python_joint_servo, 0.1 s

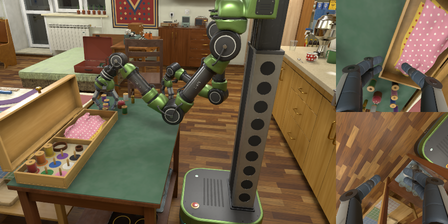R joints 26 -10 125 -14 -77 -159, 399 -405 709, 0 0 -100, -67 74 -1, 50, tips 0 -34 146, 12 32 147, -12 33 147. L joints -6 26 110 -14 -98 -165, 614 188 878, 0 0 -100, 97 26 0, 41, tips 0 29 145, 12 -29 147, -12 -29 147. Torso joints 458. Base. Camera 172 1264 1371, 12 -90 -42, -99 -14 1
right.servo_j([0.453, -0.175, 2.175, -0.251, -1.338, -2.783])
right.gripper.move(0.050)
right.move_thumb(0.000, -0.034, 0.146)
right.move_index(0.012, 0.032, 0.147)
right.move_middle(-0.012, 0.033, 0.147)
left.servo_j([-0.113, 0.461, 1.914, -0.244, -1.703, -2.884])
left.gripper.move(0.041)
left.move_thumb(0.000, 0.029, 0.145)
left.move_index(0.012, -0.029, 0.147)
left.move_middle(-0.012, -0.029, 0.147)
torso.move(0.458)
base.move(0.000, 0.000, 0.000)

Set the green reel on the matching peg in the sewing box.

right.move_index(0.012, 0.033, 0.147)
left.servo_j([-0.235, 0.442, 1.929, -0.237, -1.700, -2.886])
left.move_index(0.012, -0.028, 0.147)
left.move_middle(-0.012, -0.029, 0.146)
